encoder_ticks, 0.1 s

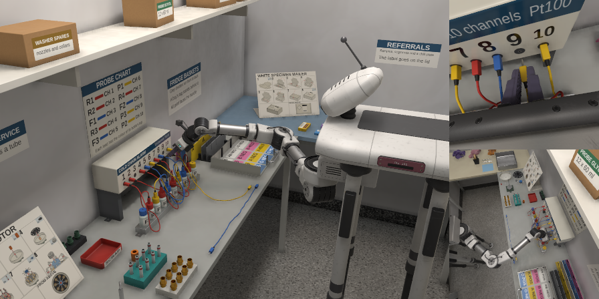R joints 56 98 -83 82 -105 59 32, 957 -152 1026, 70 -1 -71, -1 -100 0, 11. Torso joints 598. Base. Camera 18 1495 1934, 34 -84 -43, -93 -38 0
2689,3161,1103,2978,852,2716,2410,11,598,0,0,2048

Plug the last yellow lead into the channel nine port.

2687,3161,1103,2974,853,2716,2407,0,598,0,0,2048
